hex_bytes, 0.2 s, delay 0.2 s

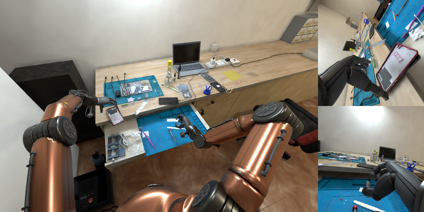R 103 636 482, -66 62 42, 20 -40 89, 8, tips 14 25 91, 15 55 92, 5 36 62, -9 34 55. L -323 596 561, -3 96 27, -83 12 -55, 81, tips 12 11 103, 18 -89 104, 4 -90 106, -11 -90 103. Camera 1427, 0 72 70, 100 0 0

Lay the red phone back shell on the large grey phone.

800800800800800800E4F80080080080080080080080080080080080083B89B6F49DE7FF7FF000800800800800800800800800800800800800
